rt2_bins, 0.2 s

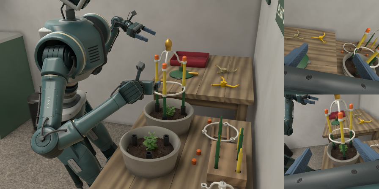R 347 -125 349, 13 96 -23, 99 -13 4, 103. L 319 401 416, 91 -23 -35, -28 -96 -9, 110. Base. Camera 472 -1146 776, -12 90 -42, 99 12 -4

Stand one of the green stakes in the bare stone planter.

0 149 116 119 112 137 114 28 128 128 128 128 128 128 0 128 128 128
